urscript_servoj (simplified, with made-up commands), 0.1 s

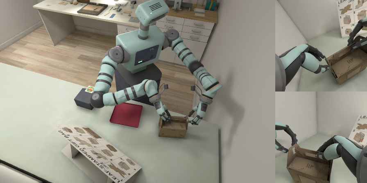R joints 63 57 -47 125 54 -101 158, 565 -139 162, 52 50 -69, 75 -65 10, 0, tips 12 34 105, 16 45 105, 3 45 105. L joints 82 17 -27 60 90 -91 41, 630 -48 165, -22 -30 -93, -82 58 0, 25, tips 13 -21 105, 18 -58 105, 3 -59 105. Torso joints 212. Base. Camera 834 -521 872, -55 35 -76, 51 86 2
right: servoj([1.1043, 1.0035, -0.8239, 2.1865, 0.9504, -1.7590, 2.7589])
right: rq_move(255)
right: set_thumb([0.012, 0.034, 0.105])
right: set_index([0.016, 0.045, 0.105])
right: set_middle([0.003, 0.045, 0.105])
left: servoj([1.4310, 0.2962, -0.4733, 1.0425, 1.5693, -1.5842, 0.7136])
left: rq_move(175)
left: set_thumb([0.013, -0.021, 0.105])
left: set_index([0.018, -0.058, 0.105])
left: set_middle([0.003, -0.059, 0.105])
set_torso([0.212])
set_base([0.000, 0.000, 0.0000])

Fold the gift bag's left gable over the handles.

right: servoj([1.1001, 1.0021, -0.8271, 2.1830, 0.9462, -1.7547, 2.7574])
right: set_thumb([0.014, 0.054, 0.096])
right: set_index([0.017, 0.033, 0.099])
right: set_middle([0.004, 0.037, 0.101])
left: servoj([1.4320, 0.2907, -0.4791, 1.0527, 1.5649, -1.5842, 0.7288])
left: rq_move(199)
left: set_thumb([0.013, -0.025, 0.105])
left: set_index([0.018, -0.054, 0.105])
left: set_middle([0.003, -0.055, 0.105])
